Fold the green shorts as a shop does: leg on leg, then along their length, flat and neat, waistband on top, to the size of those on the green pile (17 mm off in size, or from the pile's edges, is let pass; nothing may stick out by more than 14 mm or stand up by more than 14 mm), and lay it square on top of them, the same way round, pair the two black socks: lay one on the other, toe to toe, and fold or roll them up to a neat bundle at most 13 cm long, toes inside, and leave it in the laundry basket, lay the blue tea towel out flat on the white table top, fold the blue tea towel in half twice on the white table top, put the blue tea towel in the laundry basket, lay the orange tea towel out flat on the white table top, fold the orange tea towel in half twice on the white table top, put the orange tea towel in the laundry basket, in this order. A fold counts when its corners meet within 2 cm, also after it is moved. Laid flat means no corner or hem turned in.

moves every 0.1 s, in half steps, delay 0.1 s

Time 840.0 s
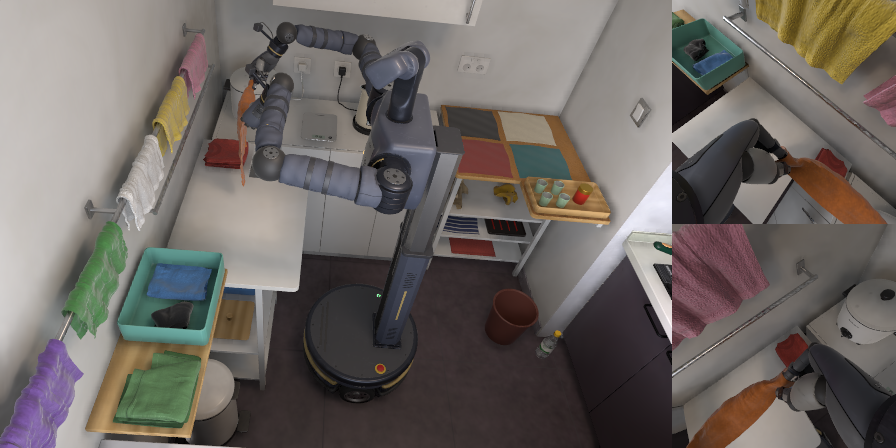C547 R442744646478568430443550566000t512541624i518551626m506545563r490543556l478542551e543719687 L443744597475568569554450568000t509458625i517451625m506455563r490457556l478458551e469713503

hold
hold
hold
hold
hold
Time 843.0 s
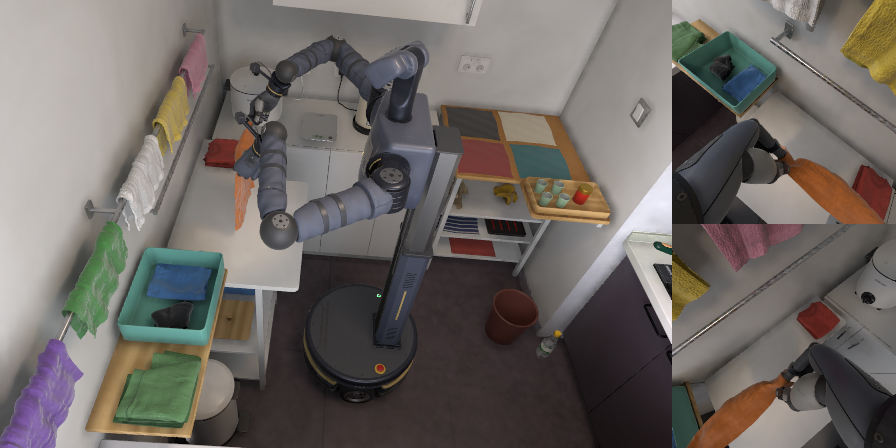C547 R447753594477569431449552569000t512541624i518551626m506545563r490543556l478542551e514716676 L445752544482569570555447565000t508458624i517451625m506455563r490457556l478458551e481723450

R502506471e477504485 L502506471
Re489504493 L502504486
R501500498
R499498502
hold
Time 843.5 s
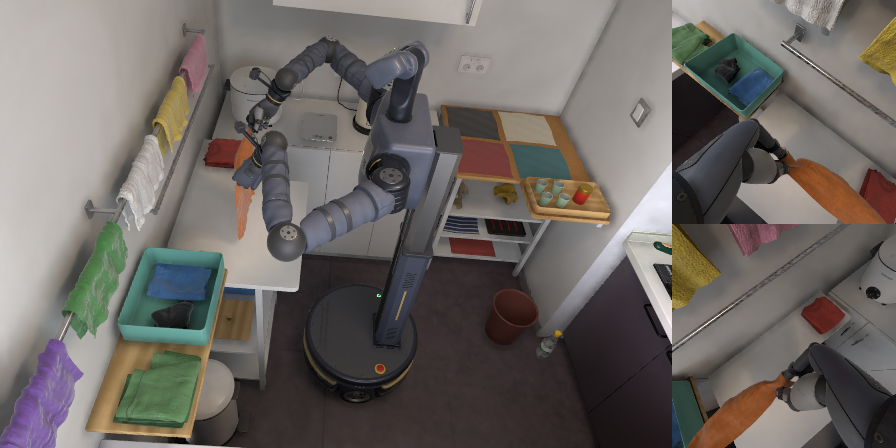C547 R447754587477569431449552569000t512541624i518551626m506545563r490543556l478542551e509716673 L445754537482569571555447565000t508458624i517451625m506455563r490457556l478458551e485724444

hold
hold
R500500500
R499500502
hold
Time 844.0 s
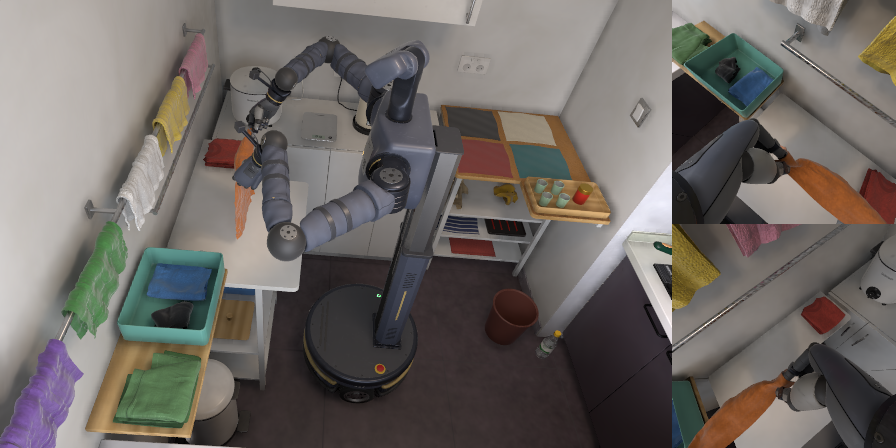C547 R447754587477569431449552569000t512541624i518551626m506545563r490543556l478542551e509716673 L445754537482569570555447565000t508458624i517451625m506455563r490457556l478458551e485724444

hold
hold
hold
hold
R569520496 L569520496
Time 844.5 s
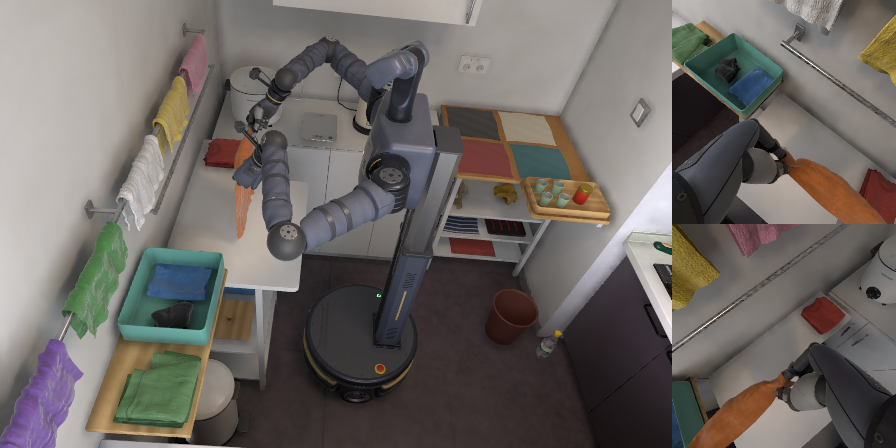C547 R447754587477569431449552569000t512541624i518551626m506545563r490543556l478542551e509716673 L445754537482569570555447565000t508458624i517451625m506455563r490457556l478458551e485724444

R613540496 L614540494
R518542501e507516504 L516542500e505520495
R374538505e453514466 L374538507e489518516
R293522507e423506441 L293522507e473506538
R288472510e419486434 L287472504e460480555
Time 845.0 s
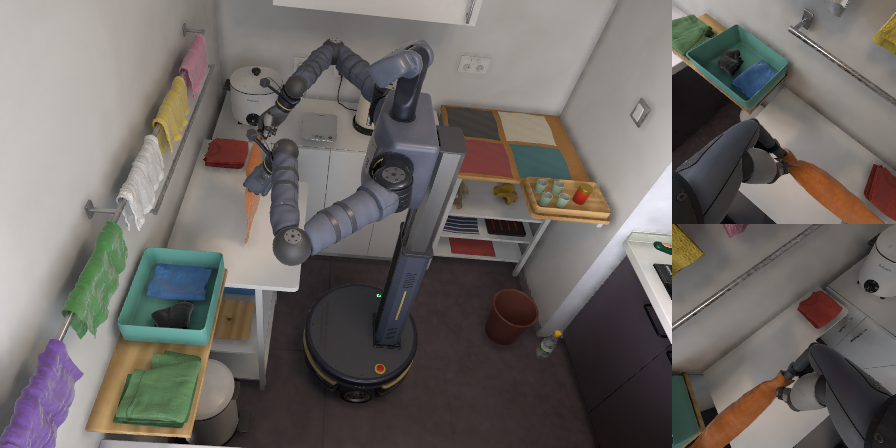C547 R449761587477568431449552569000t512541624i518551626m506545563r490543556l478542551e509720673 L448761538482569570555448565000t508458624i517451625m506455562r490457556l478458551e485728443

R329422509e429468433 L329420505e457458565
R468430502499502502500e481474480 L468430502e486472519
R611474495e539492538 L611474497e518494464
R686504493e572504563 L685504491e539502440
R672550493e564522553 L671550491
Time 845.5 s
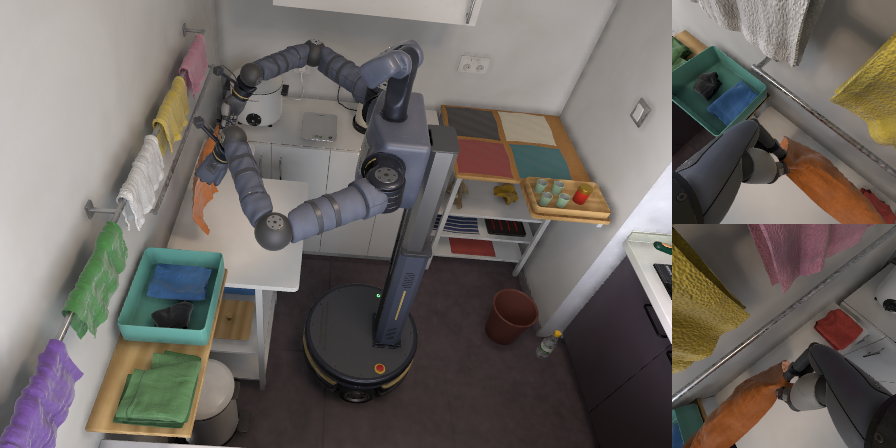C547 R420754588479569431450553569000t512541624i518551626m506545563r490543556l478542551e501716666 L418754538484569570554447565000t508458624i517451625m506455562r490457556l478458551e481723449

R584674496e533574524 L585676494e518522478
R527778499e512618501 L528778497e532634490
R575780498e532624505 L574782494e553678490
R651720494e557610512 L654744491e572670489
R679660491e559596506 L683674490e570622494
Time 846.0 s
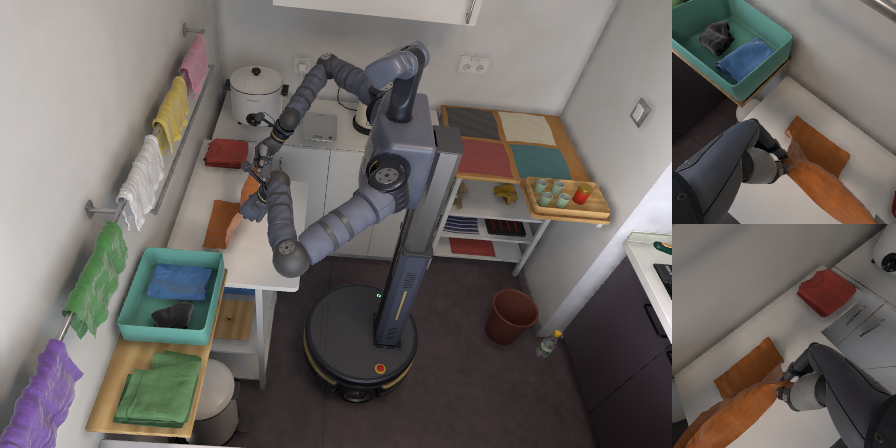C547 R453800587478569431450553569000t512541624i518551626m506545563r490543556l478542551e512736673 L451798537483569570554447565000t508458624i517451625m506455562r490457556l478458551e490744442

R658626492e549582497 L658628492e570600501
R592578496e527550493 L592580496e551566504
R521532500 L521532500
L485508500
R487504501
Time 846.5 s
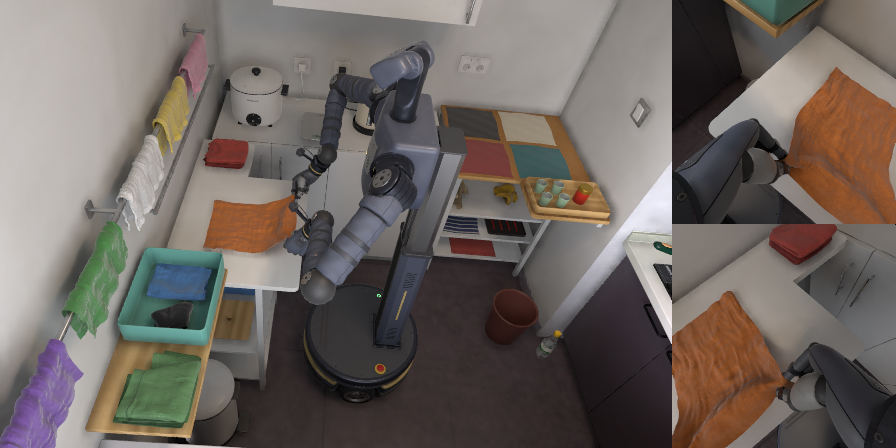C547 R485827586476568431449552569000t512541624i518551626m506545563r490543556l478542551e522753673 L483827536482569571555448565000t508458624i517451625m506455562r490457556l478458551e504766442

hold
hold
R506496500 L506496500
R502498501 L502498501
R501498502 L500500500
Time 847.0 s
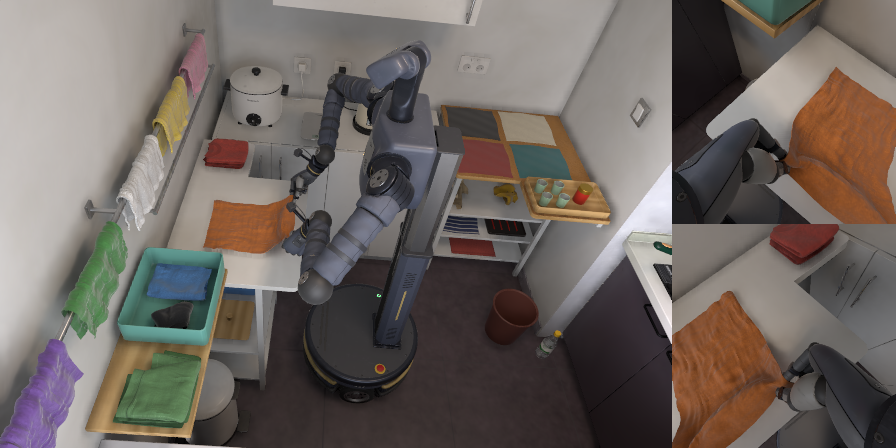C547 R484828586477569431450552569000t512541624i518551626m506545563r490543556l478542551e522753673 L482828536482569570555448565000t508458624i517451625m506455562r490457556l478458551e504766442

L502498501
hold
hold
hold
hold
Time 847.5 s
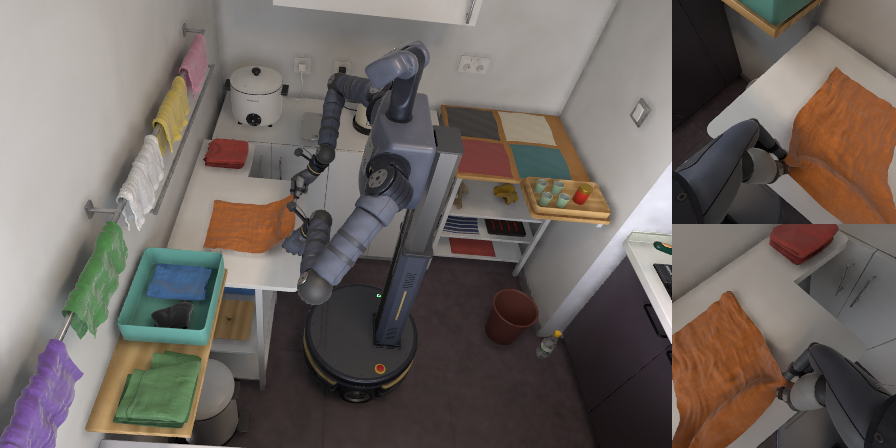C547 R484827586477569431450552569000t512541624i518551626m506545563r490543556l478542551e522753674 L483827536483569570555447565000t508458624i517451625m506455562r490457556l478458551e504766442

R506512500e513512499 L506512500e517516498
R517522498e523524500 L515522498e534528497
R521526500e529528500 L522528496e541532495
R521526500e529526500 L520526495e539528494
R518526501e530526498 L518528497e540528497
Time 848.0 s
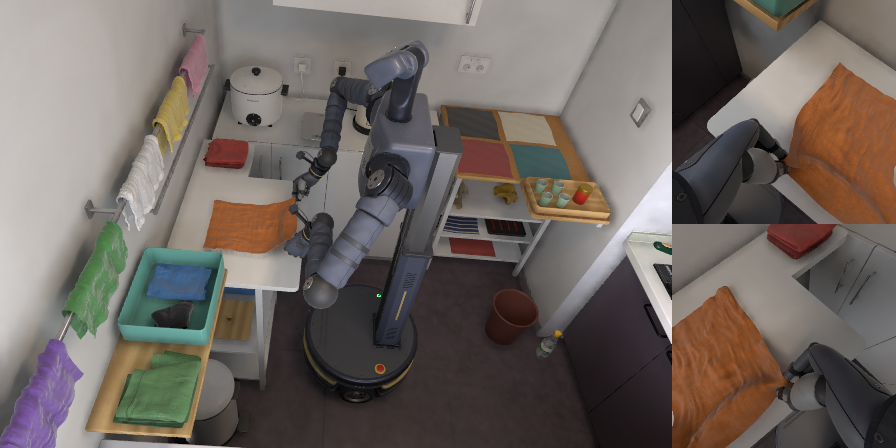C547 R486830586477569431450552569000t512541624i518551626m506545563r490543556l478542551e526757673 L484830536483569570555447565000t508458624i517451625m506455562r490457556l478458551e510771441

R516526500e530524498 L516526496e538524498
R510516501e519514499 L511516497
hold
hold
L500500500500498500500
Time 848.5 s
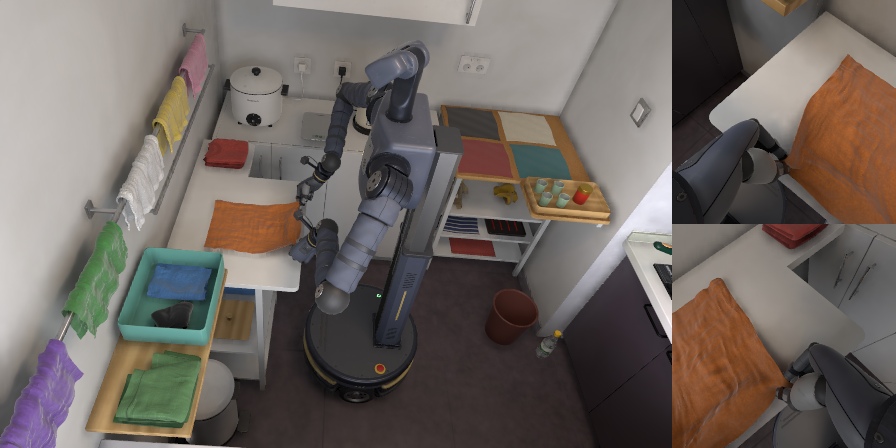C547 R490836586477569431450552569000t512541624i518551626m506545563r490543556l478542551e532761673 L489836535483569571555447565000t508458624i517451625m506455562r490457556l478458551e517775441

hold
hold
hold
Rt505522491 L501498498t509477491i504521490
R501498502t505515494i502485493m500500502r500499502l500500501e510502503 L499498496499502502500t508484494i503514494m500500502r500501502l500501501e514504494
Rt503499498i499502498m500498507r500496504l501497503e515504504 Lt507501499i500496500m500502507r500504504l501502503e519506493
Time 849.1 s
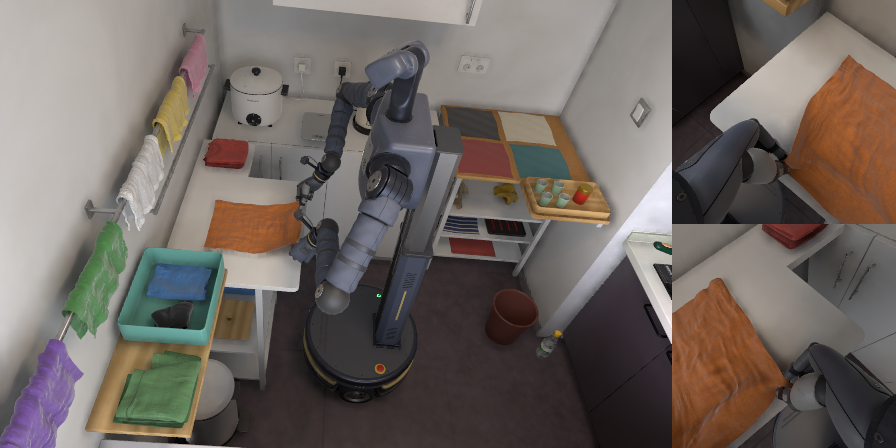C547 R490836586477569431450552569000t512541624i518551626m506545563r490543556l478542551e532761673 L489836535482569570554447565000t508458624i517451625m506455562r490457556l478458551e517776441

R503500505t502488500i496517501m500499507r500498508l501498505 L502500494t507514500i498483501m500501507r500502508l501502507
R504500509t503485501i496517500m500500506r500499505e517500507 L503498490t507516500i497477501m500500506r500501505l500501504e517502490
R505500514i497514500m500500503r500500503l500500503e523498508 L504500487t505514500i498483500m500500506r500500503l500500502e525502486
R505498520t500494500i499504499m500500502r500500502e528492512 L504500478t501506500i500494500m500501504r500500502l500500502e530496481
R507498529t500499500m500500502r500500502l500500502e533486517 L504498470t500501500i500501500m500500502e534490474
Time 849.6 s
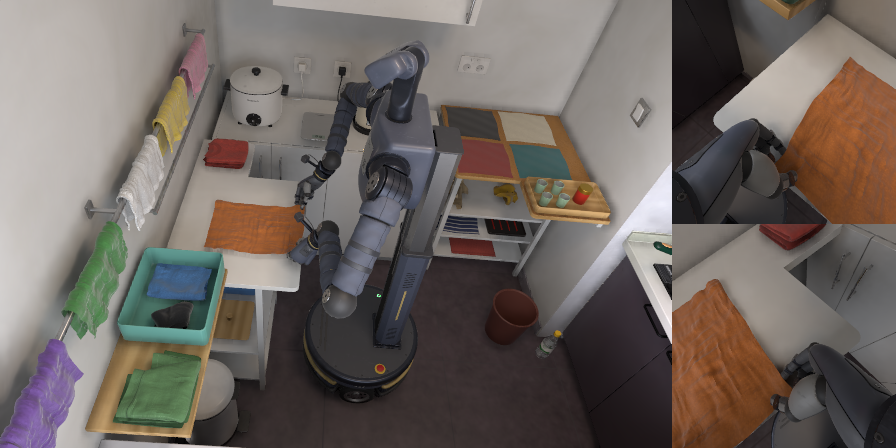C547 R491836589477569431450552569014t515526625i515568625m506544571r490540563l478539557e536762674 L489836533482569570555448565016t515474624i515431625m506457573r490460563l478461557e522777439

R509498536i500499500m500500502r500500502e536480520 L504498464m500500501r500500502e540486469
R508496539m500500502r500500502l500500502e532472521 L503496459r500500502l500500501e540482467
R506488539m500500502e523464521 L502488461e534478468
R505478535e519462522 L503478466
R505468526l501500501 L505470474
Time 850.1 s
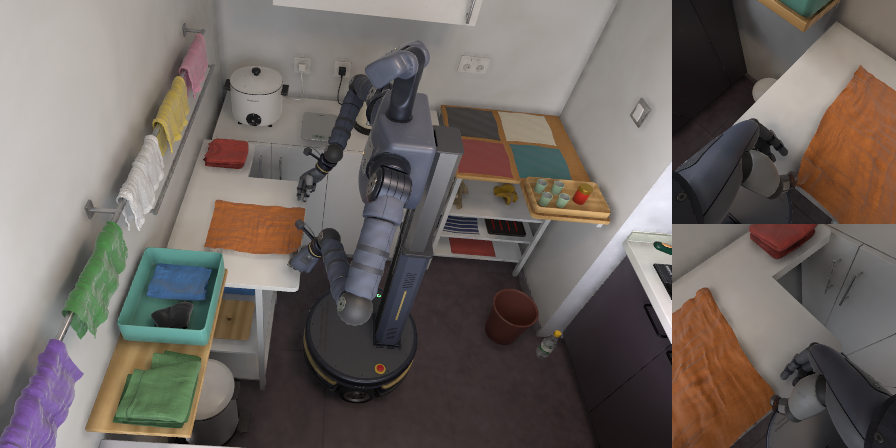C547 R493835597477569431450552569014t515526625i515568625m506543574r490540566l478539559e544756679 L490835524482569570555448565015t515474624i515432626m506457574r490460566l478461559e532772431

R504464516 L504464485
R502476507 L502476492
L501490498
hold
hold
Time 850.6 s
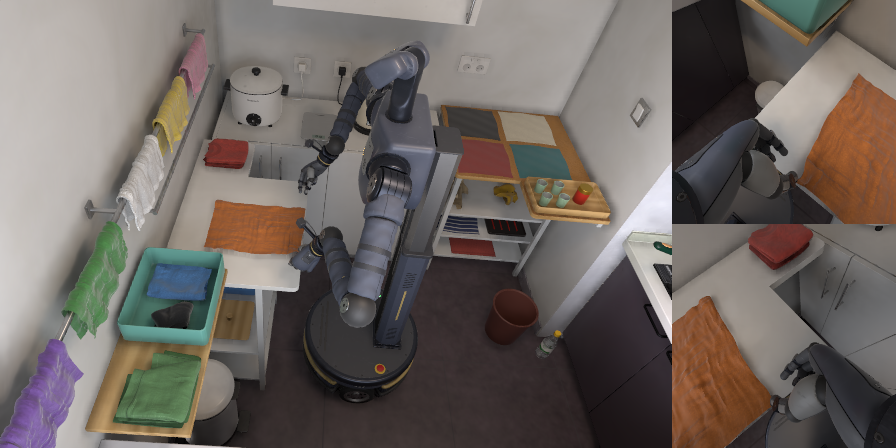C547 R493828601477569431450552569014t515526625i515568625m506543574r490540566l479539560e547749683 L491828520482569570555448565015t515474624i515432626m506457574r490460566l478461559e533768427

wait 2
R498500499 L498502499
R496502499 L496504501
R494504500 L494504500
hold
R498502499 L498500499
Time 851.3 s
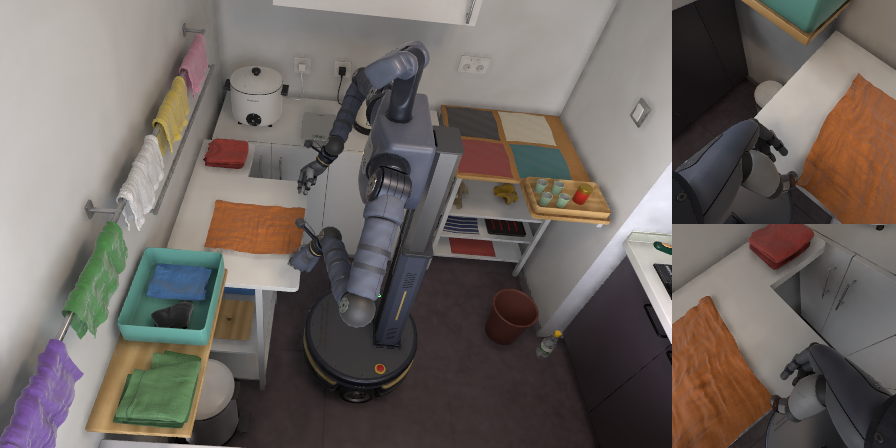C547 R493829601477569431450552569014t515526625i515568625m506543574r490540566l479539560e546750682 L490829520482569570555448565015t515474624i515432626m506457574r490460566l478461559e533768427

hold
hold
R502498501503496503500t500495500i500505500 L502500501497504503500t500505500i500495500
R504498499509490507500t500489500i500511500 L504500501493508509500t500511500i500489500
R507500498514486510500 L506500502489514511500
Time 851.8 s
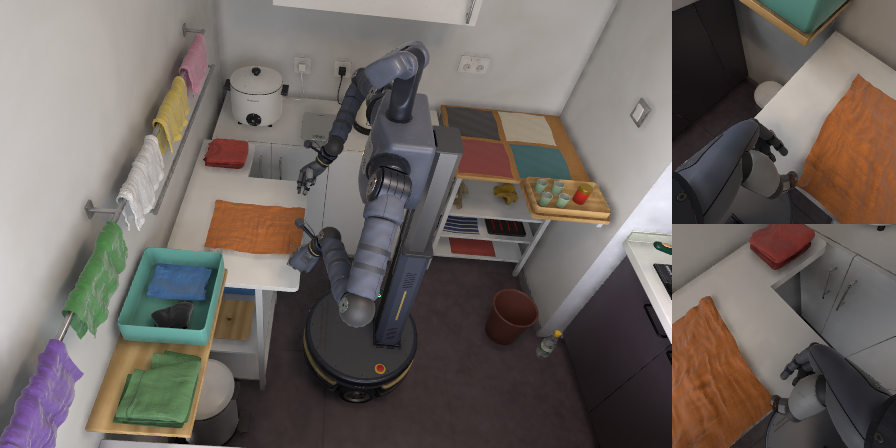C547 R492829601477569431449551569016t515525625i515569625m506543574r490540566l479539560e546750682 L489829520482569570557449565016t515475624i515431626m506457574r490460566l478461559e532768427

R507500498515482514500 L508498502486518515500t500506500
R507498496518478517500 L506498502485520519500
R507498496520478518500 L508500502482522520500
R507500496520478518500 L508500502482522520500
R505500495518478517500 L507500504482522520500
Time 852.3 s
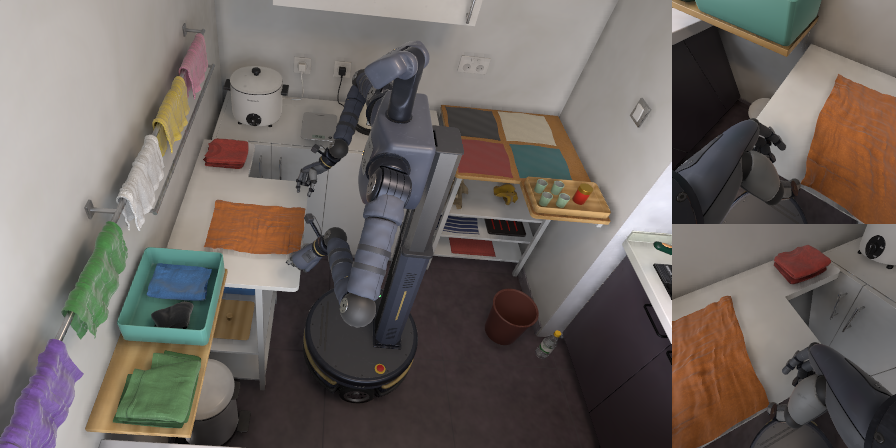C547 R494829601479576439431533565031t515516625i515579625m506544574r490540566l479539560e547751682 L491829520483576563573467560031t515485624i515421626m506457574r490460566l478461559e533769428

R505500497520478518500 L507500504482522520500
R505500495520478518500 L507500504482522520500
R505500495520478518500 L507500506482522520500
R505500495519478520500 L507500506482522520500e495502505
R505500495517478519500 L505500505482522520500
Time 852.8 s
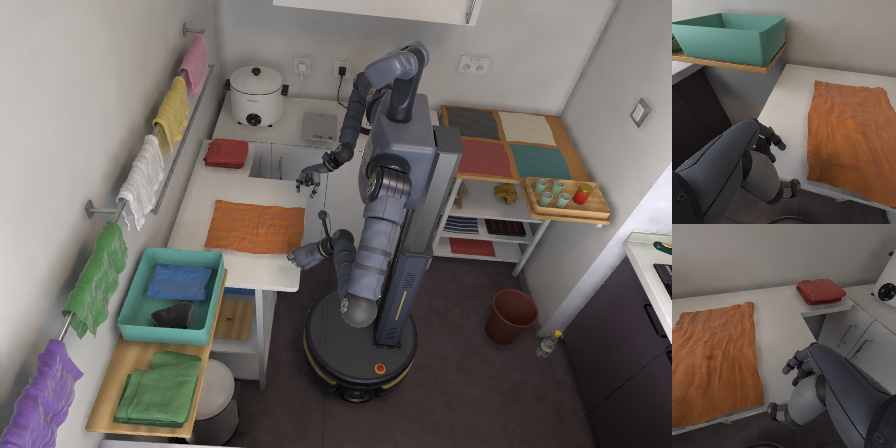C547 R496829600477583449415510553031t515515625i515579625m506544574r490540566l479539560e548754681 L493829521480582554588491546031t515485624i515421626m506457574r490460566l478461559e534771429

R504502493518478517500 L505502505482522520500
R502502492520478518500 L505502505483522518500
R504502493520478518500 L505502505483522518500
R504502495520478518500e495504496 L504502507482522520500
R504502495520478518500 L504502507482522520500
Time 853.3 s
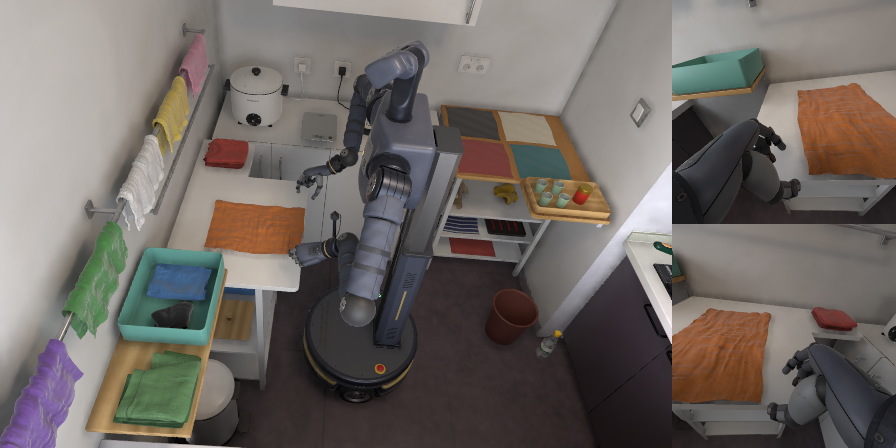C547 R497830599472587459407486533031t515515625i515579625m506544574r490540566l479539560e549756680 L494830522475586544595514527031t515485624i515421626m506457574r490460566l478461559e533771430

R502502492520478518500 L504502507482522520500
R502504492518478517500 L504502507482522520500
R502504492518478517500 L504504507484522520500
R502504492520478518500 L504504507483522518500
R503504490520478518500 L504504507483522518500
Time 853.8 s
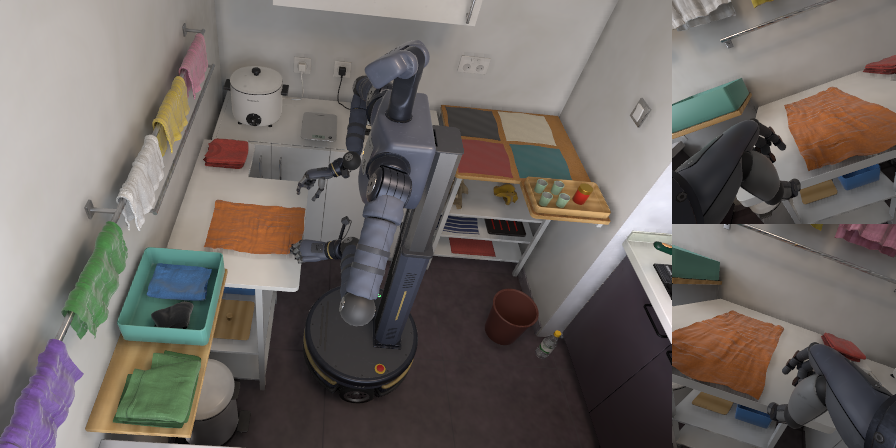C547 R497831598465588468406466510031t515515625i515579625m506544574r490540566l479539560e548757679 L495830524467588535594534503031t515485624i515421626m506457574r490460566l478461559e533772431

R502504492520478518500 L502504507482522520500e489500503
R502504492520478518500 L502506507482522520500
R501504490518478517500 L502504509482522520500
R501506490518478517500 L504506507482522520500
R501508490518478517500 L504506507485522519500
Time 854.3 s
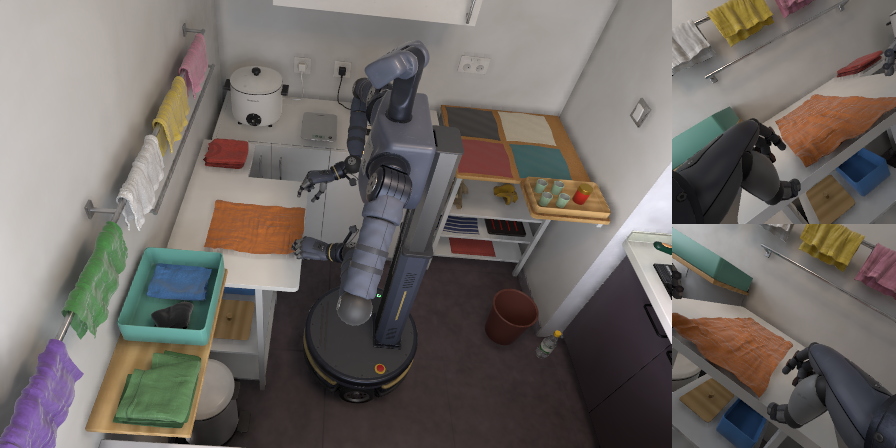C547 R497831596457587476413453486031t515515625i515579625m506544574r490540566l479539560e548759679 L495831525459587528586547480031t515485624i515421626m506457574r490460566l478461559e531772431

R501510490514484516500 L502508509488516515500
R499512487508490510500 L501512511493510511500
R497520482502496507500 L501520513498504506500
R493526479e484530481 L499524510501500504500
R494524484499500504500 L498522508501500502500
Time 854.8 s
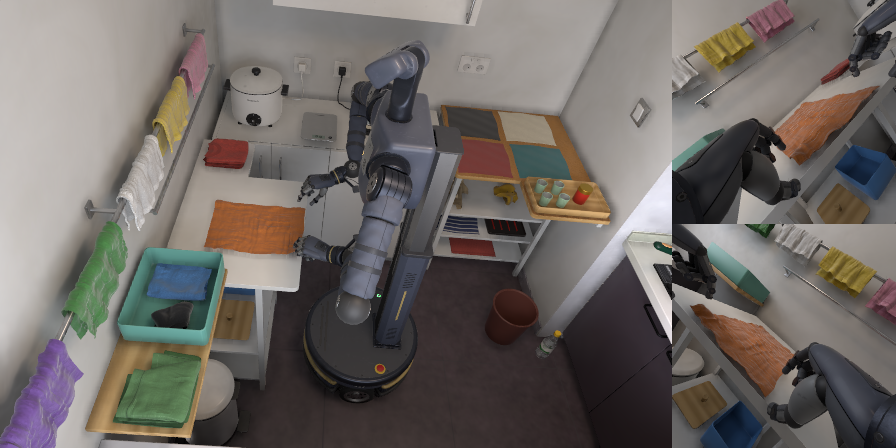C547 R497834593449583479423445468031t515515625i515579625m506544574r490540566l479539560e547763676 L495834527451583525574555462031t515485624i515421626m506457574r490460566l478461559e531774433

R495518488 L500516506501500502500
R498510493 L501508504
hold
hold
L500500500
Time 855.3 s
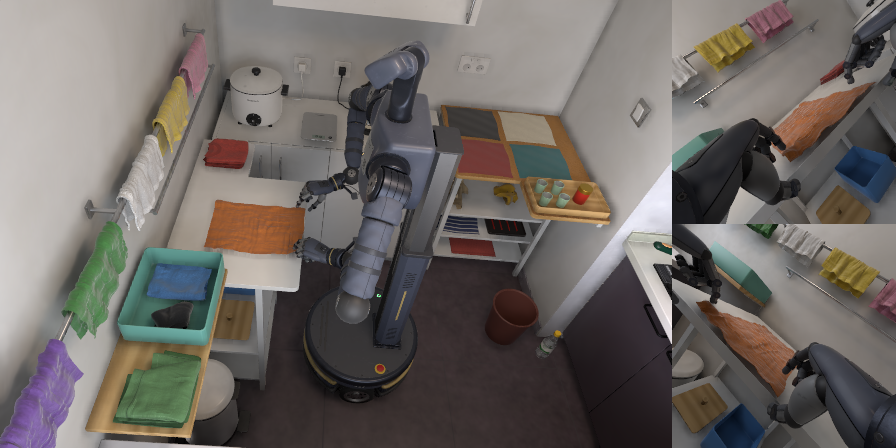C547 R496839589447582478424443468031t515515625i515579625m506544574r490540566l479539560e545767673 L495838529449582526573557463031t515485624i515421626m506457574r490460566l478461559e531777435

hold
L498506499
L498510499
L499514502
L500518500
L500522500
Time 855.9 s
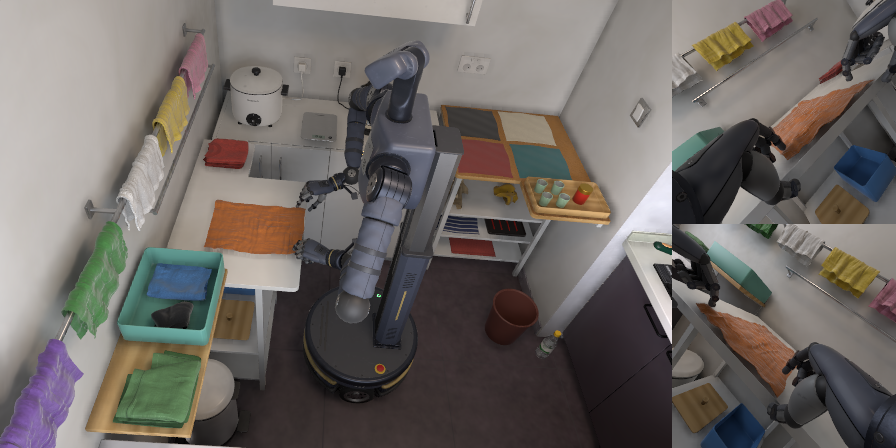C547 R496839589447582478424443468031t515515625i515579625m506544574r490540566l479539560e545767673 L495841530449582526573557463031t515485624i515421626m506457574r490460566l478461559e531778436

L500522500e493504509
L499518502
R501500498 L498512501
hold
Li500501500
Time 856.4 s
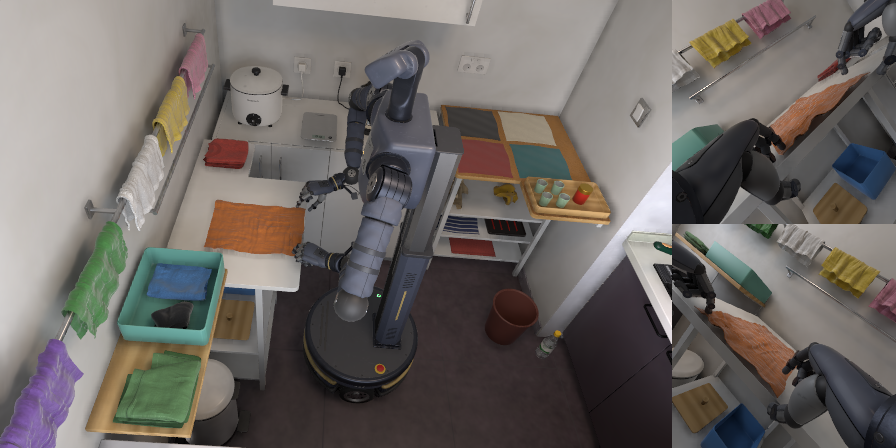C547 R496839589447582478424443468031t515515625i515579625m506544574r490540566l479539560e545767673 L495845530449582526573558463031t515485624i515421625m506457574r490460566l478461559e530779438

hold
L500502500501502498500i500502500
hold
L501502498500500500500
Li501503500
hold
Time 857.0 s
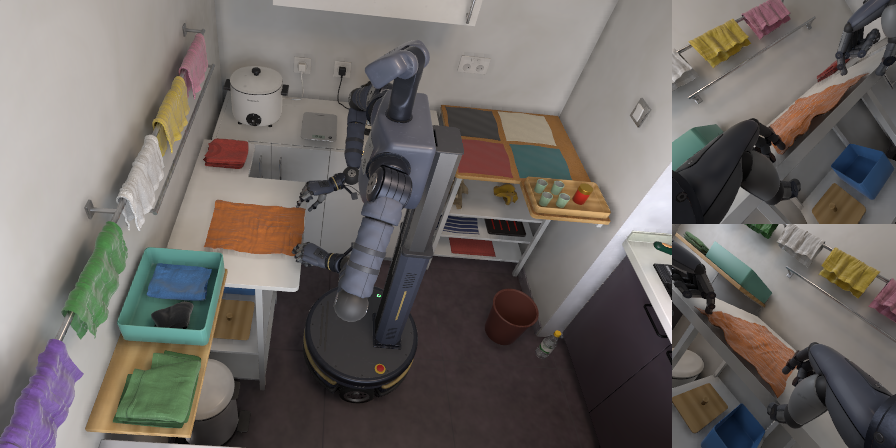C547 R496839589447582478424443468031t515515625i515579625m506544574r490540566l479539560e545767673 L495845530449582527573557463032t515485624i515420625m506457574r490460566l478461559e530779438

L498500499
L498496499i500504500
L498490501
L497484503
L496478505i500500499
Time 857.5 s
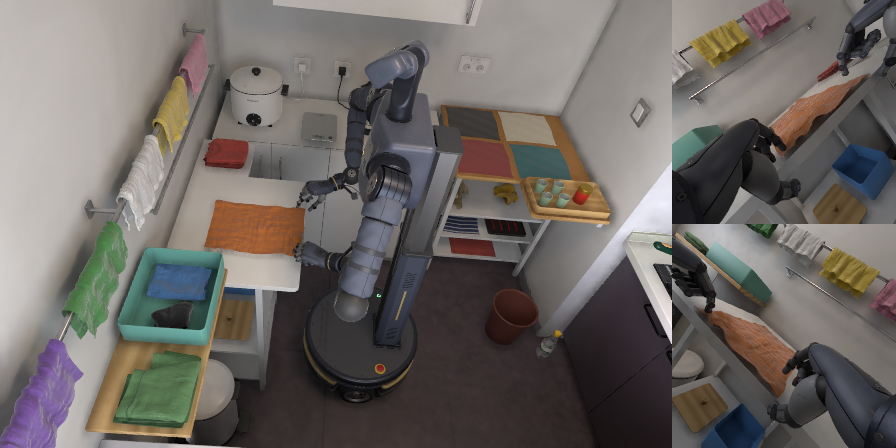C547 R496839589447582478424443468031t515515625i515579625m506544574r490540566l479539560e545767673 L495844530449582526573557463030t515485624i515423626m506457574r490460566l478461559e530779438

L496476507i500499500
L495478509i500498500
L495484509
L497488510
hold
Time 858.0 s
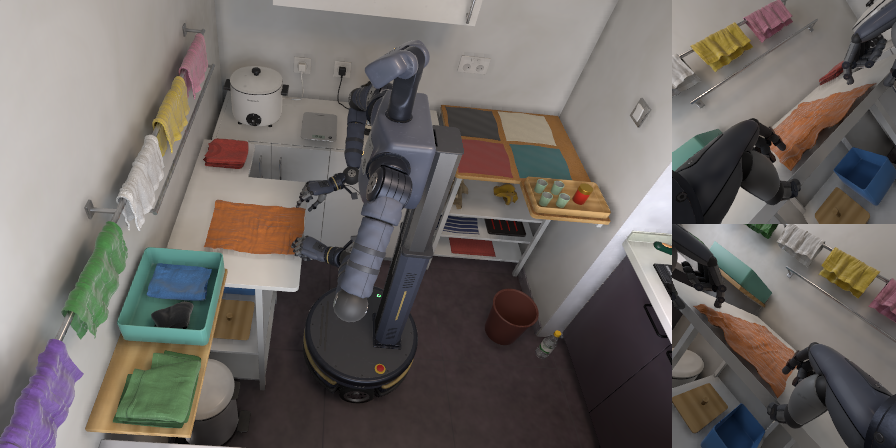C547 R496839589447582478424443468031t515515625i515579625m506544574r490540566l479539560e545767673 L493838532449582526573557463031t515485624i515422625m506457574r490460566l478461559e530778437

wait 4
L500498500
hold
hold
hold
R500504500 L500506500
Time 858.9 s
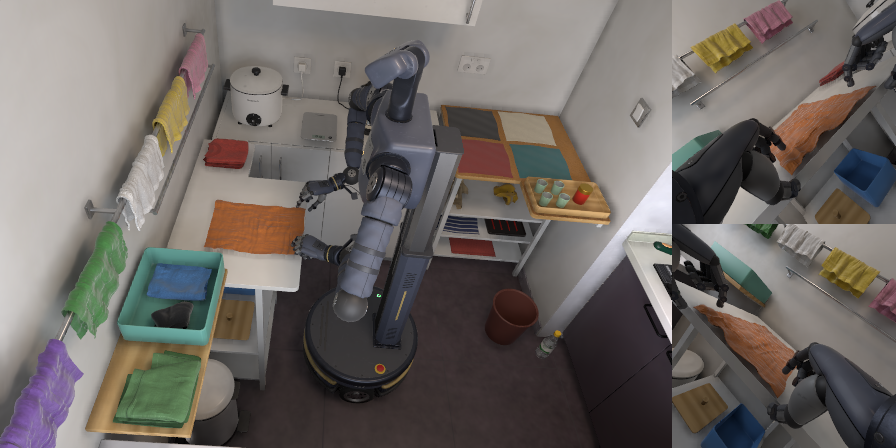C547 R496839589447582478424443468031t515515625i515579625m506544574r490540566l479539560e545767673 L493838532449582526573557463031t515485624i515422625m506457574r490460566l478461559e529778437

R500510500 L500512500
R499516502 L500518500
R499518502 L500520500
R500520500 L500522500498498499500
R500520500498498499500 L500524500
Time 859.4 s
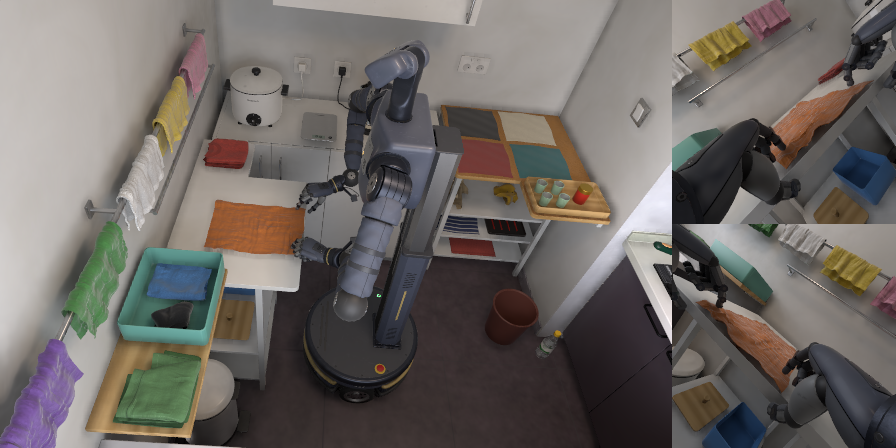C547 R495842589447582478424443468031t515515625i515579625m506544574r490540566l479539560e544768672 L493842532449582526573557463031t515485624i515422625m506457574r490460566l478461559e530779438

R498516499 L500520500
R498512499 L500512500
R500506500 L500506500
hold
Ri501498501
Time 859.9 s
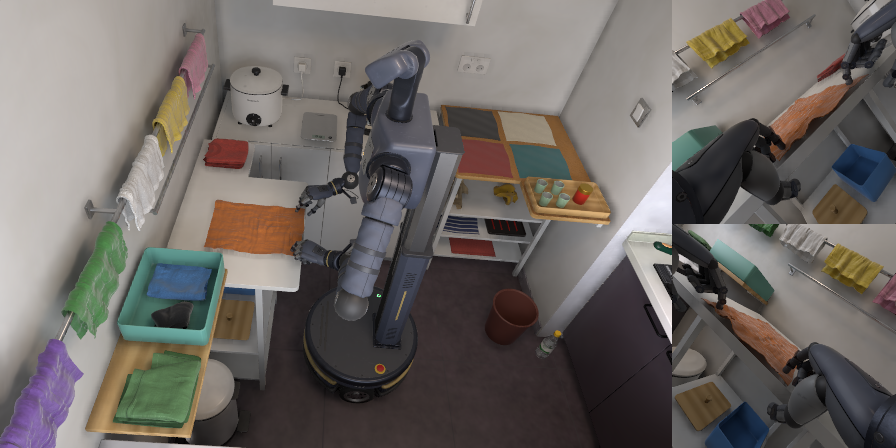C547 R495845589447582477425442468031t515515625i515580625m506544574r490540566l479539560e544770671 L493845532449582525573557463032t515485624i515420625m506457574r490460566l478461559e530781440

L498504499i500502500
Ri501497500 Li500503500
Ri500496500
hold
R506502500i500495500 L505504497i501504500e494500500
R513502499 L511504497
R516504500 L515502498i501505500
R516504500i501494499 L519502499i501506500
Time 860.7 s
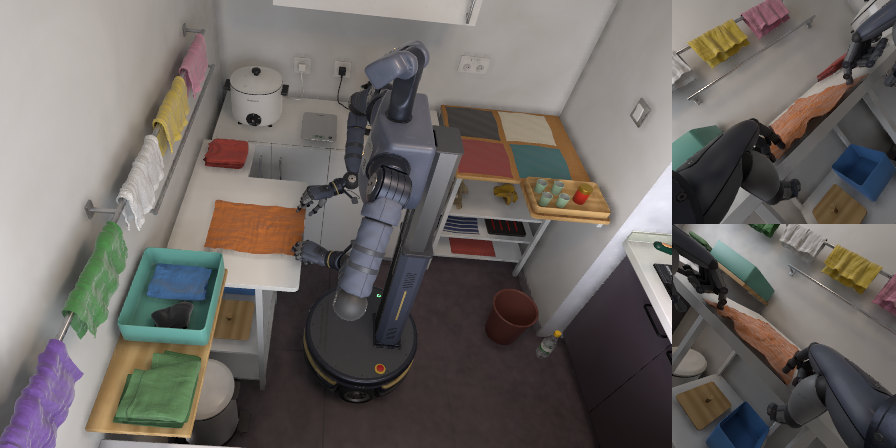C547 R497845589447582477425442468032t515515625i515580626m506544574r490540566l479539560e545770671 L495845532448582525573557463032t515485624i515419625m506457574r490460566l478461559e530781440

R519502499 L519502499
R519502499 L519504499i501506500
R519504499i501494500 L519504499i500506500
R516504500 L517504498i500507500
L511504499
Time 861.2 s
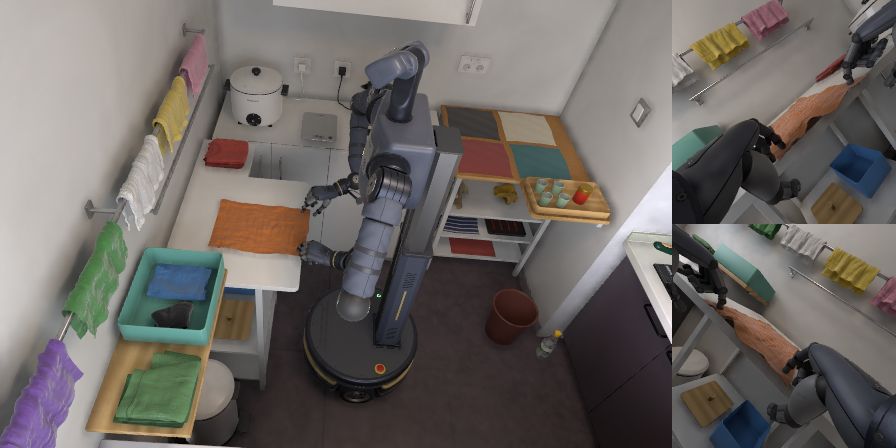C547 R501845589447582477425442468031t515515625i515579625m506544574r490540566l479539560e546770671 L499845532448582525573557463032t515485624i515420626m506457574r490460566l478461559e532782440

R506502500 L507504498i501508500
hold
Ri501493499 L502504499
Li501508499
R502504501
Ri500494500 Li501508499
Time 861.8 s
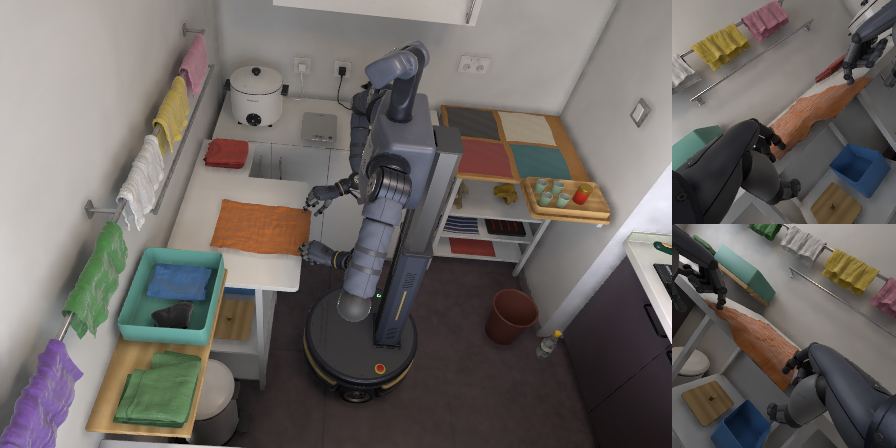C547 R502845589447582477425442468031t515515625i515578625m506544574r490540566l479539560e547770671 L500845532448582526573558463031t515485624i515421626m506457574r490460566l478461559e533782440

Li501508499
hold
Ri500495500
hold
R499504502500502500500t500505500i500498500 L502506499500500500500t500495500i500503500
R499504502499502504500i500499500 L502506501503502503500i500501500
R500504500497500510500t500505500 L502506501506502510500i500501500
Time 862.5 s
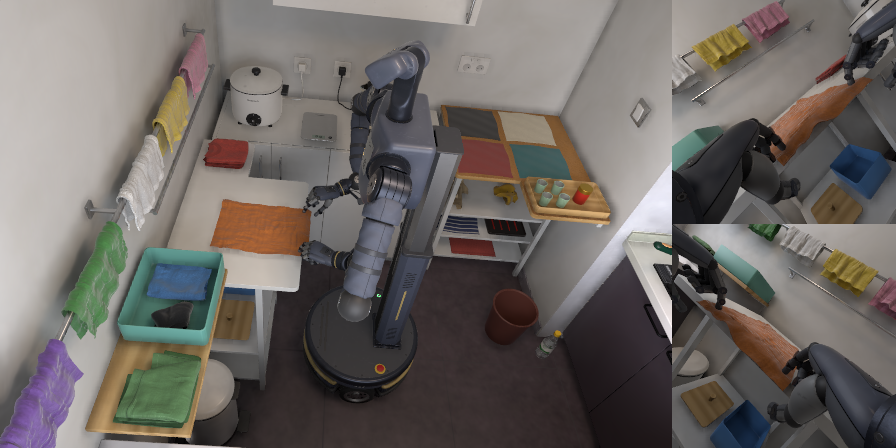C547 R502845589446581477425441469029t515517625i515578626m506544574r490540566l479539560e547770671 L500845532447581526572559464029t515483624i515422625m506457574r490460566l478461559e533782440

R501506498493500517500t500503499i501495499l500500499 L501506502508502517500i501504500
R499508498492500523500t500508498i501488498m500500497r500500498l500500498e496526478 L503508505509500519500t500501500i500501500
R499508496491500525500t499501500i500495500m499500500r500499500l500499500 L500508506513500522500t500498500i500505500
R498508493489500526500t500499500i500499500m500500501r500500501l500500501 L498508506514500525500i500505500
R498508493489500526500t500507499i501491499m500500499r500500499l500500499 L496506507513500527500t500498500
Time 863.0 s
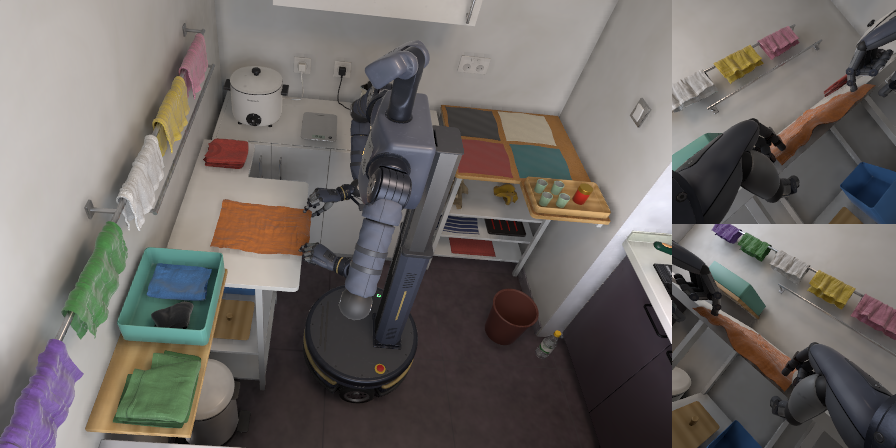C547 R501846588432568472437427473021t515524624i515575625m506543573r490540566l479539559e547775667 L500846533435568533561573469025t515480624i515423625m506457574r490460566l478461559e534785443

R496506493489500526500t501516497i502483497m500500497r500500497l501500497 L496506507512500524500t500493499i501507499m500500499r500500499l501500500
R494502492489500526500t500497501i500498501m500500501r500500501l500500501 L494504507512500524500t499500500i501501500m500499500
R493504494490500522500i500501501m500500502r500500502l500500502 L492500506511500522500t500497499i501505499
R493502494493500517500l500500502 L492498506508500517500t500503500i500501500m500500501r500500501
R493500496496500513500i500501500 L495498505507500512500
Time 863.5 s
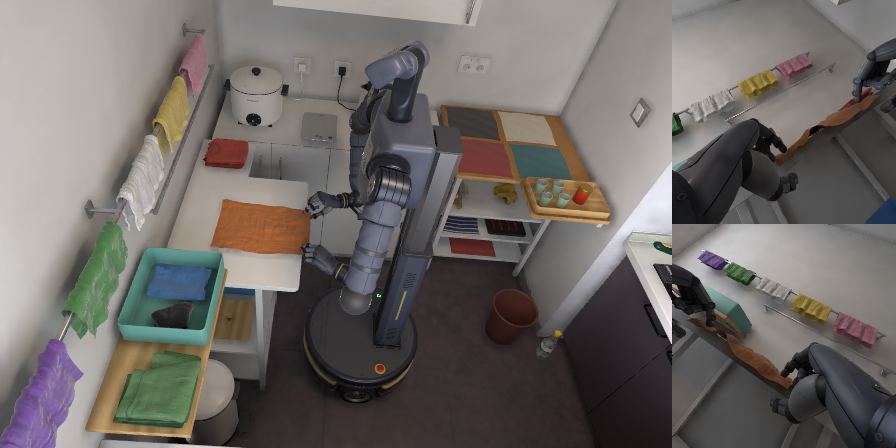C547 R500846586419548466456412481019t515524624i515572626m506543574r490540566l479539560e547783659 L498846535422548540543588478019t515476624i516428625m506456574r490460566l479461559e535791451

hold
hold
L500500500
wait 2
R500496500t500503500i500498500 L500498500t500499500
R502494501t500507500i500494500 L500496500t500496500i500504500
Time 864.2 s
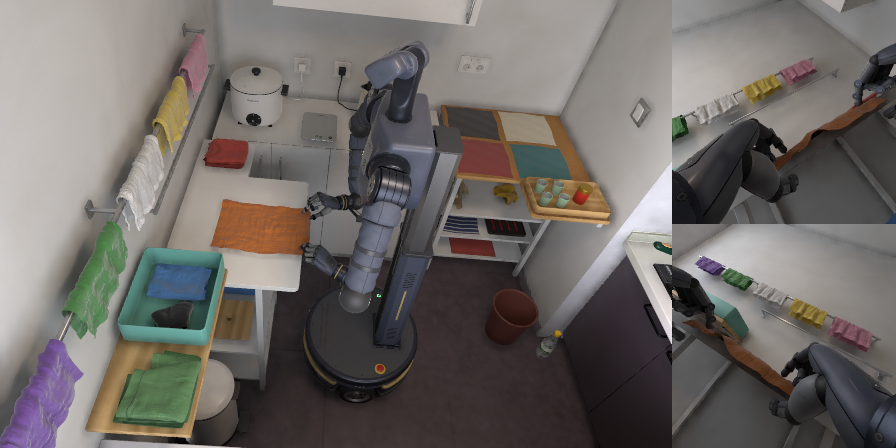C547 R499846586417544465459410482022t515521625i515573626m506543574r490540566l479539560e547785657 L497846536420544541540590480021t515478624i515428625m506457575r490460566l479461559e535792454

R502494501501500498500 L501494498498500499500
R502494501t500506500i500494500 L502494499
R502494501t500505500i500494500 L502494499499500498500t500497500i500504500
R502494501501502498500t500505500i500494500 L502494499
R502494501t500505500i500494500 L502494499t500497500i500504500
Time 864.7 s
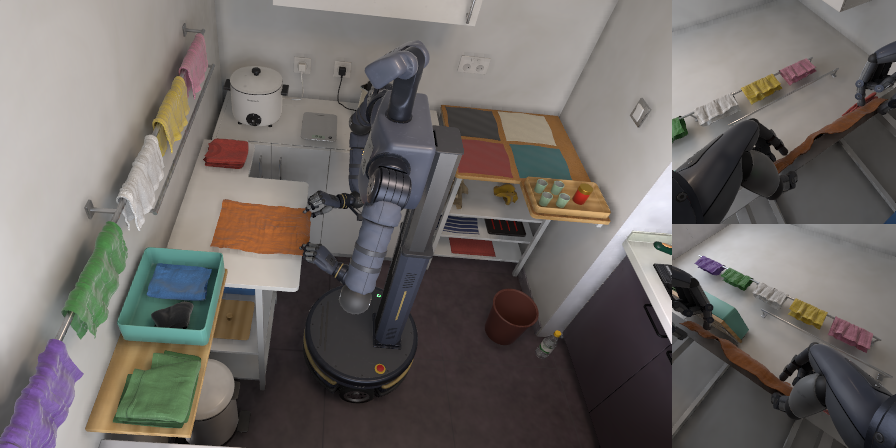C547 R499844586418545465459411482008t515530625i515564626m506543574r490540566l479539560e547784658 L498844536421546540541589479014t515474624i516433625m506457575r490460566l479461559e535791452

R502494501t500505500i501494500 L502494501t500497500i500504500
R502494501t500505500i501493500 L502494501t500497500i500504500
R504494501499500498500t500505500i501493500 L502494499499500498500t500497500i500504500
R504494501t500505500i501493500 L502494499t500497500i500504500
R502494501t500506500i501493499 L502494499t500497500i500504500
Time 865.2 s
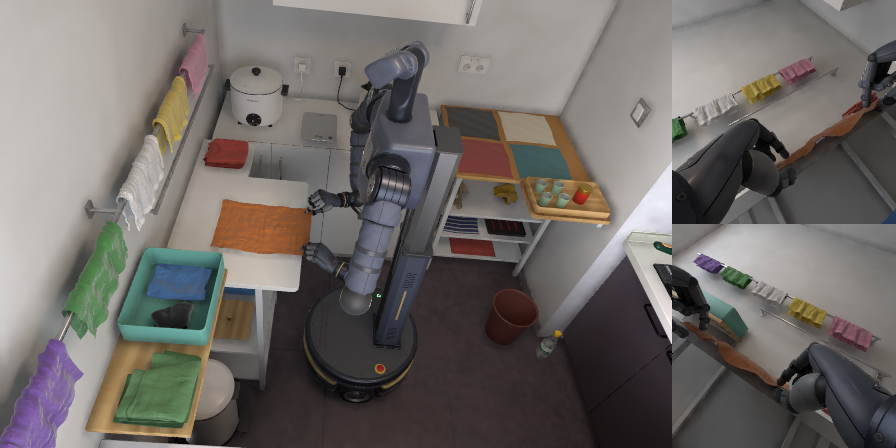C547 R500842586418547466457412483000t515538625i516555626m506543574r490540566l479539560e547783660 L498842535421547540542588478007t515469624i516438625m506457575r490460566l479461559e535791451

Rt500506500i501493498 L500496500t499497500i500504500
Rt500507499 L500498500t500497500i501505500
R500500500t500505499i500496499 Lt500497500i501505500
Rt501512496i502488496m500500499r500500498l500501499 Lt500497500i500505500
Rt502520492i504480492m500500497r500500497l501500497 Lt500497500i500505500
